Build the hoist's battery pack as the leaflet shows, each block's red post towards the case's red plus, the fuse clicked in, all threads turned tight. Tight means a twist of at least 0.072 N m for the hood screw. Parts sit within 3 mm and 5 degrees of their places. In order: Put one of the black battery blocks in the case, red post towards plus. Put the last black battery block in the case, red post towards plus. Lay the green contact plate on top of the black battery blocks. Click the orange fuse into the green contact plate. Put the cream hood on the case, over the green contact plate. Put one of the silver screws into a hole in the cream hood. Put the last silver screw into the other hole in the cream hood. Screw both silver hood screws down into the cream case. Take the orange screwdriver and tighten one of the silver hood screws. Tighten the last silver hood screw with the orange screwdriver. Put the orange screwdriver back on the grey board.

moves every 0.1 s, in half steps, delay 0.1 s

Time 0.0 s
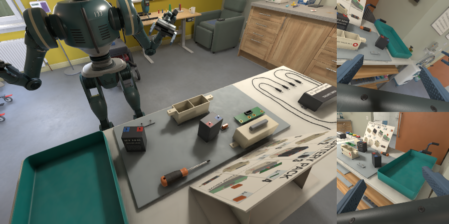C544 R349569371585522453461469413110e297616443 L489570465475520405410459515110e462616546

hold
B501501500
B503504501
B506509501
B510514501
B513518502
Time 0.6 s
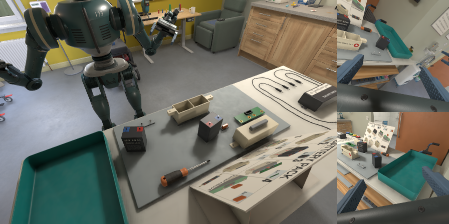C544 R351569371586522453461469413110e299616442 L491570465475520405410460515110e465616546

B515522503
B517525503
B520528503
B522531503
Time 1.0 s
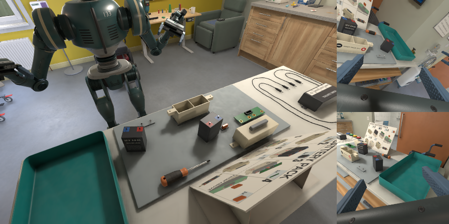C544 R364569368586522454461469413110e311616439 L503570464476520405410460515110e475616544

B523533504
B524535504
B525536504
B526536504
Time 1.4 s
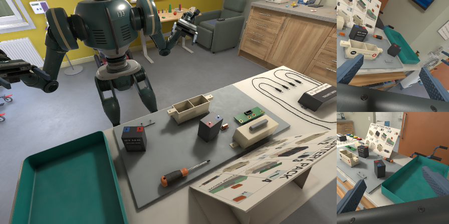C544 R383569365586522455462469413110e329616435 L520570462477520405410459514110e492616542

B526536505
B526536505
B525536504
B523534503
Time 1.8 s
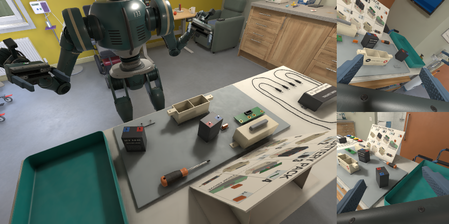C544 R404569360587522456464469412110e350616430 L540570459478520404409459512110e511616539

B522532503
B521529504
B519526503
B516523503
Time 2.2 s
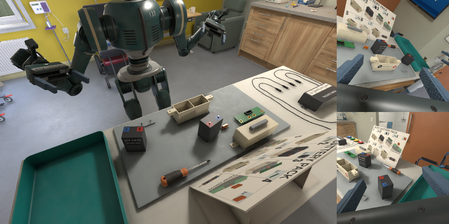C544 R423569357588522457465469412110e367616426 L558570458479520404409459511110e528616537

B513519502
B510515502
B508511501
B505507501
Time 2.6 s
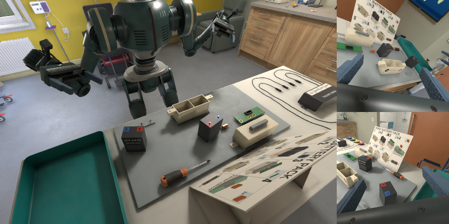C544 R435569355588522458465469411110e378616424 L569570457480520404409459511110e538616536

hold
hold
hold
hold
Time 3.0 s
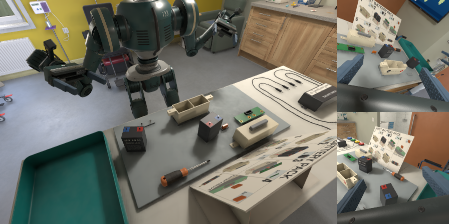C544 R437569355588522458465469411110e381616424 L571570457480520404409459511110e540616536

hold
hold
R500500500502500501468
R506504497509504501500
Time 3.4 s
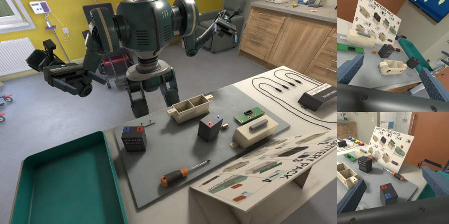C544 R437569355588522458465469411110e381616424 L571570457480520404409459511110e540616536

R512508495518508501500
R517512494527510502500
R521516491531512502500
R522516490533514503500
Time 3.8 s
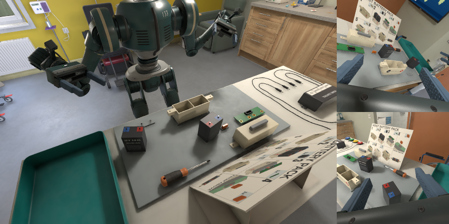C544 R439571354586529457461480410080e378614422 L571570457480520404409459511110e540616536

R521514491533514503500
R520514493533514503500
R520516493533516503500
R521516491533518503500
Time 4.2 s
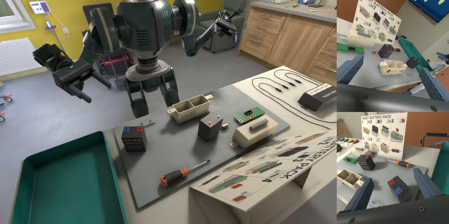C544 R444574352580542457452502412078e373608417 L571570457480520404409459511110e540616536

R518514492531520502500
R518516492531520502500
R518516492531520502500
R517514494530522504500
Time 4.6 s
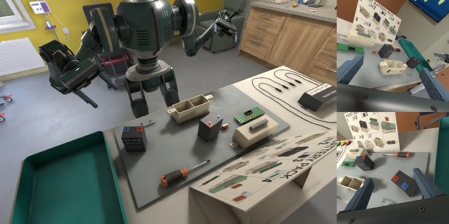C544 R449578350573554458440522423078e370600410 L571570457480520404409459511110e540616536

R517514494529522503500
R517514494529522503500
R516514493528524504500
R516514493526526503500
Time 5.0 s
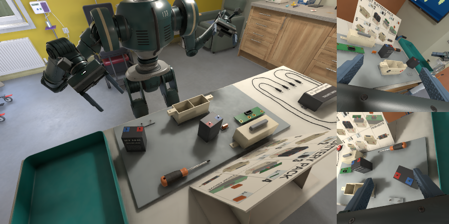C544 R453581349564566460427535441078e368592402 L571570457480520404409459511110e540616536

R516514493526526503500
R515514495526526503500
R515514495526526503500e531496463
R515514495523528504500
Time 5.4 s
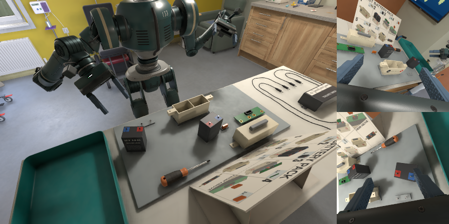C544 R456584347554576463416542465078e370585394 L571570456480520404409459511110e540616536

R515514495522528506500
R514512496522528506500
R513512494520530505500
R512514495520530505500e530488471
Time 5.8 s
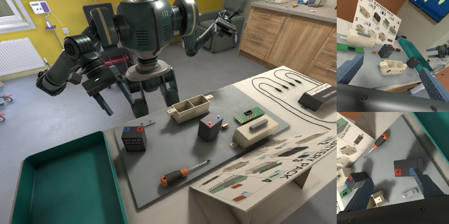C544 R459587346543584467410542491078e379585386 L571570456480520404409459511110e540616536

R514514496519530507500e519472472
R512512495518532506500e515466474
R509512496517532507500e517468475
R509514496517532507500e519470476
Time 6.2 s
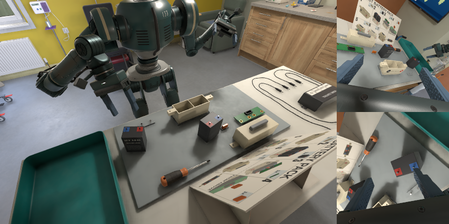C544 R462590345531591471409537519078e385580380 L571570457480520404409459511110e540616536

R511512497515532506500e520470477
R509512496514532508500e519468479
R509512496512534507500e523472481
R509512496511534509500e523472481
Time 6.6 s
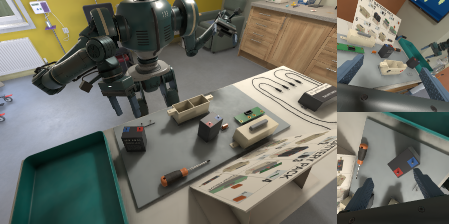C544 R464593344518595476415527545078e389574375 L571570457480520404409459511110e540616536

R508512498511534509500e523468481
R508512498510534511500e522466483
R507512500508532509500e525470485
R505510499508534509500e524470486
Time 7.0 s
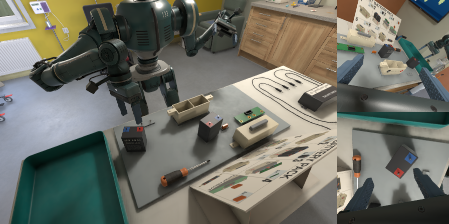C544 R466596344504598481429517568078e394567370 L571570457480520404409459511110e540616536

R505512499507534511500e527468486
R505512499505534512500e526466487
R504510498505534512500e528464488
R503510499505534512500e527464490
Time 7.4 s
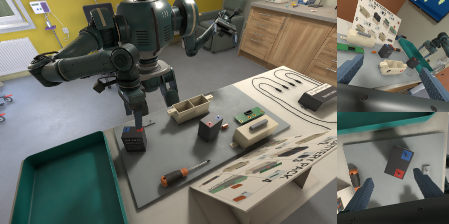C544 R467599344491599486448507585078e400560367 L571570456480520404409459511110e540617536

R503510499502534513500e529470489
R503510499501534514500e529468494
R502512501501534514500e531464495
R500510500499532513500e531472495
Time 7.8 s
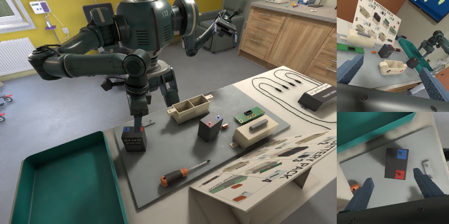C544 R468601343478597493472501596078e407552365 L571570456480520404409459511110e540616536

R500508500499530513500e530478497
R500508500498526511500e527482497
R502506501500518507500e517492498
R502500501501508503500
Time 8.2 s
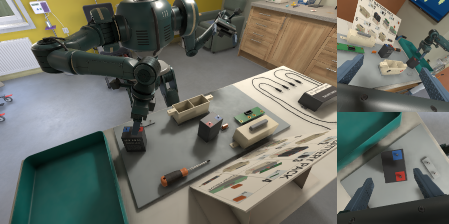C544 R468603343467594498495500600078e414547365 L571571457480520404409459510110e540617536

hold
hold
hold
R492524502500500500500e495494501
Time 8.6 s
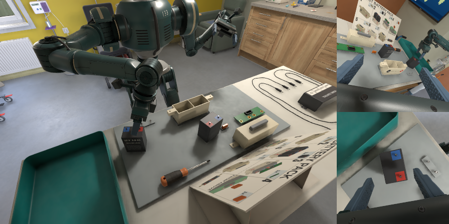C544 R468603344466594500499500600078e415546364 L571570456480520404409459511110e540616536

R483548502e489494503
R480554502e486512501
R482552503e484524500
R483548502e488522500
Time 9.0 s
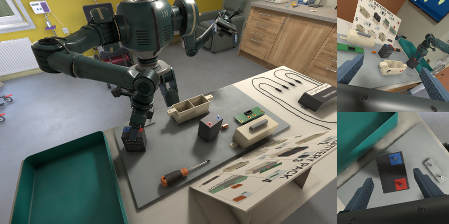C544 R465613344466594500499500600078e413547365 L571570456480520404409459511110e540616536

R485540498e490516501
R494520499
R499504502
hold
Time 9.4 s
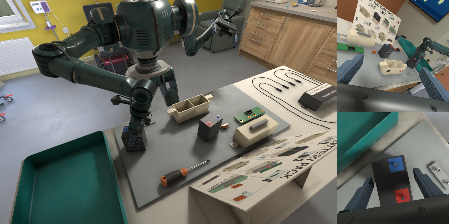C544 R462620344466594500499500600078e411550365 L571570456480520404409459511110e540616536

R500500500
R500500500500500500460
R500500500500500500460
R500500500500500500460
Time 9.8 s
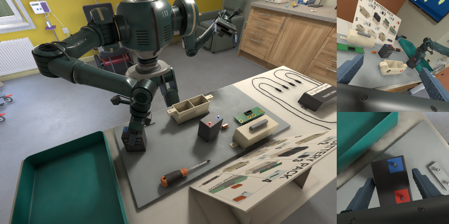C544 R462620344466594500499500600069e411550365 L571570456480520404409459511110e540616536

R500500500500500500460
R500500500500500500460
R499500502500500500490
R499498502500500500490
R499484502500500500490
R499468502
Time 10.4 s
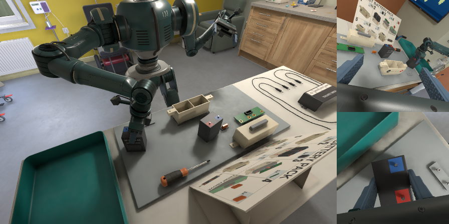C544 R462620344466594500499500600056e411550365 L571570456480520404409459511110e540616536

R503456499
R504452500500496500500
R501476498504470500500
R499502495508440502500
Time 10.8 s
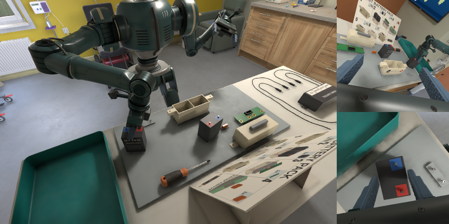C544 R463612344466594500498500600057e410547365 L571570457480520404409459511110e540616536

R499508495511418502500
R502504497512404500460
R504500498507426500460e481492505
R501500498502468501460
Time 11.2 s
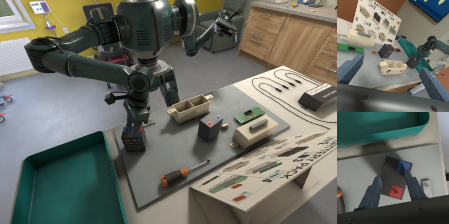C544 R463612343470595487443493582040e406547366 L571570456480520404409459511110e540616536

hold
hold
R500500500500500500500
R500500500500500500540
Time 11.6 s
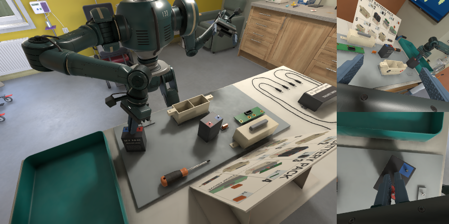C544 R463612343472595484432492572004e406546366 L571570456480520404409459511110e540616536

R500490500501504498540
R500478500500510496540
R501480503499518495540
R501488503500526493540
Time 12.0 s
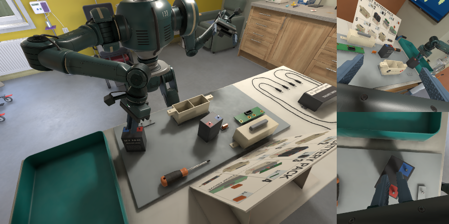C544 R463610343473595485434493575020e405545366 L571570456480520404409459511110e540616536

R502494501502530489540
R502498501502530489540
R501500503502532489500
R501498503500534488500
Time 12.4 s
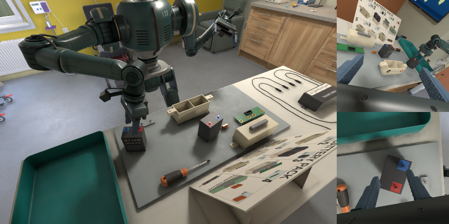C544 R463608343477597491451497587056e403545367 L571570456480520404409459511110e540616536

R502498501500534488500
R503498502501534487500
R503500502500534488500
R502500501502534489500
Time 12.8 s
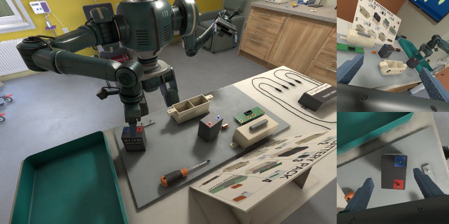C544 R464608344484599496475500597078e400547367 L571570456480520404409459511110e540616536

R502498501502528489500
R502498501500520493500
R502500501500512496500
R500500500
